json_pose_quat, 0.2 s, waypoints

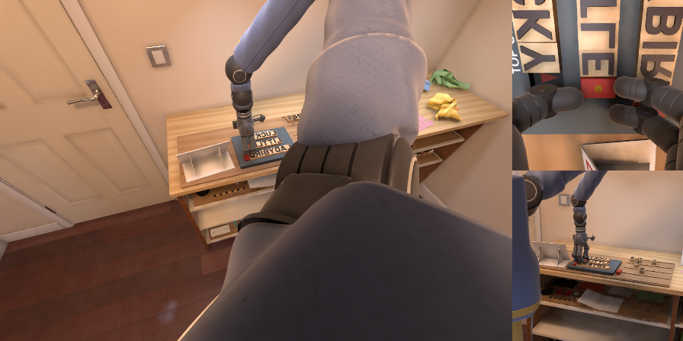R 479 -634 37, -3 -4 -100, -69 72 0, 27, tips 0 -26 159, 15 25 160, -15 22 159. Base. Head -59 51. Camera 94 -74 709, 32 -53 -78, -86 -52 0
{"arm": {"position": [0.479, -0.634, 0.037], "rotation": [0.020, 0.375, -0.927, 0.011], "gripper": 0.027, "thumb": [0.000, -0.026, 0.159], "index": [0.015, 0.025, 0.160], "middle": [-0.015, 0.022, 0.159]}, "base": [0.000, 0.000, 0.000], "head": [-1.026, 0.889]}

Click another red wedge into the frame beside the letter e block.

{"arm": {"rotation": [0.019, 0.375, -0.927, 0.012], "gripper": 0.024, "thumb": [0.000, -0.025, 0.157], "index": [0.015, 0.022, 0.160], "middle": [-0.015, 0.023, 0.159]}, "head": [-1.024, 0.889]}
